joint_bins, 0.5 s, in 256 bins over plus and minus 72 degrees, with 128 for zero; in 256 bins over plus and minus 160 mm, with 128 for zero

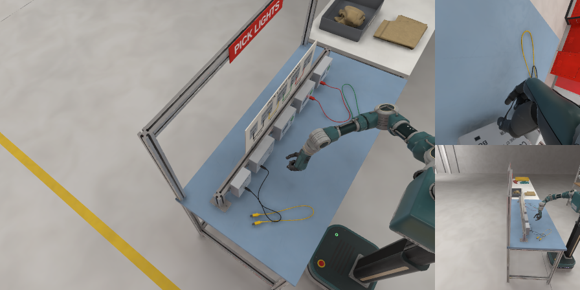R joints 55 43 -70 105 67 -58 -95, 550 -46 958, 74 10 -67, -55 67 -50, 16, tips 15 25 124, 15 69 125, 6 44 74, -10 41 66, -22 39 59. Torso joints 797. Base. Camera 369 608 2252, 36 -36 -86, -80 -59 -9

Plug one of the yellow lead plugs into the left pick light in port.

124 104 130 112 138 137 123 42 128 128 128 128 128 128 128 128 128 128 128 128 128 128 128 128 128 128 128
